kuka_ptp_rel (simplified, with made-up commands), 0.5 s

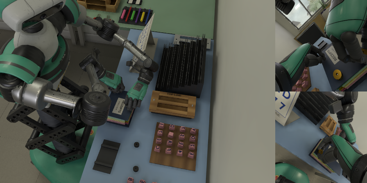R joints 89 9 -112 123 -142 90 -62, 301 75 80, -2 1 -100, 100 8 -1, 12, tips 13 33 123, 23 59 123, 5 62 124, -10 43 56, -22 42 51. L joints 43 29 -52 90 100 -73 -74, 395 -16 76, -12 -33 -94, 33 88 -35, 0, tips 16 -59 119, 25 -48 122, 5 -45 121, -10 -42 59, -22 -40 54. Torso joints 276. Base. Camera 562 -761 1184, -11 60 -79, 98 18 0

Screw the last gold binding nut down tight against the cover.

R: PTP_REL {A1 -0.75, A2 -0.50, A3 0.73, A4 -0.78, A5 0.95, A6 1.53, A7 1.80}
R: GRIP(0.0)
R: SET_thumb({thumb_x 1.1, thumb_y -0.1, thumb_z 0.1})
L: PTP_REL {A1 -0.08, A2 -0.02, A3 0.01, A4 -0.16, A5 0.01, A6 0.00, A7 -0.20}
L: GRIP(0.3)
L: SET_thumb({thumb_x -1.2, thumb_y -0.4, thumb_z -0.9})
L: SET_index({index_x 1.5, index_y -0.4, index_z -1.1})
L: SET_middle({middle_x -0.4, middle_y -1.1, middle_z -0.6})
